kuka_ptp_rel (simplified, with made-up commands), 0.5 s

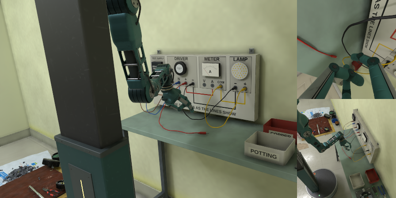R joints -16 10 95 -3 -100 66, 501 19 948, 48 -52 -71, 42 -57 71, 32, tips 0 29 106, 19 11 153, -19 11 153. Torso joints 824. Base. Camera -543 -621 1357, 73 63 -26, 63 -77 -9

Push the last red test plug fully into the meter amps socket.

PTP_REL {A1 3.41, A2 -1.21, A3 -8.65, A4 -2.07, A5 6.44, A6 8.23}
GRIP(31.8)
